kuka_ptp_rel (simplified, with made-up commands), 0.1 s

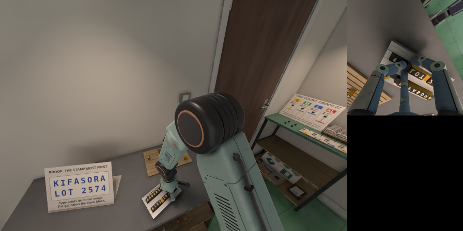R joints -14 26 128 -16 22 -83, 361 74 37, 1 -8 -100, -38 92 -7, 20, tips 0 -5 145, 21 12 146, -22 11 145. Torso joints 301. Base. Camera 54 178 726, 80 -31 -52, -36 -93 0

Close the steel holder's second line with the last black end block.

PTP_REL {A1 0.00, A2 -0.14, A3 0.01, A4 0.09, A5 0.13, A6 -0.10}
GRIP(29.5)
SET_thumb({thumb_x 0.0, thumb_y -7.8, thumb_z 0.0})
